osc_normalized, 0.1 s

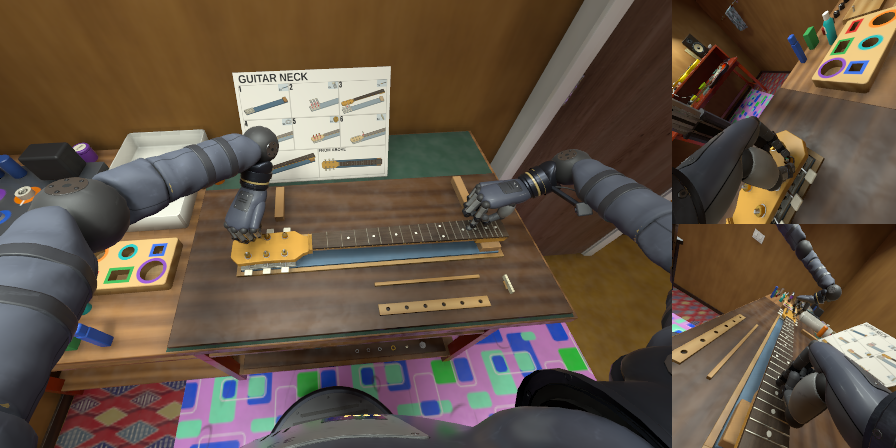R 468 -397 930, -7 34 -94, 9 94 33, 0, tips 21 44 80, 17 50 125, 6 43 75, -10 40 66, -22 39 60. L 528 133 923, 0 -1 -100, 84 -54 0, 2, tips 15 -35 124, 16 -58 125, 7 -45 63, -10 -43 56, -22 -42 51. Base. Head -9 54. Camera 121 -12 1493, 58 -9 -81, -16 -99 0

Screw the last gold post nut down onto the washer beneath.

[0.000, 0.000, 0.000, 0.000, 0.000, 0.000, 1.00, 0.000, 0.000, 0.000, 0.000, 0.000, 0.000, 0.000, 0.000, 0.000, 0.000, 0.000, 0.000, 0.000, 0.000, 0.000, 0.002, -0.001, 0.001, 0.000, 0.000, 0.000, 0.93, 0.004, 0.013, 0.000, 0.000, -0.014, 0.001, 0.000, 0.000, 0.000, 0.000, 0.000, 0.000, 0.000, 0.000, 0.000, 0.000, 0.000, 0.000, 0.000, 0.000]
